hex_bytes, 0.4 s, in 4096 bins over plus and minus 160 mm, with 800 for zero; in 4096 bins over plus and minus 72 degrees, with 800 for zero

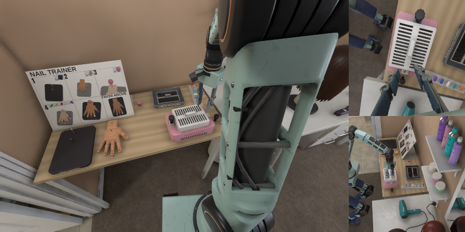R 138 441 470, 0 100 -1, -71 1 71, 42. Base. Camera 599, 0 75 66, 100 0 0

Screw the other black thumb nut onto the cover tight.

5976859047FD80430CB16800800800
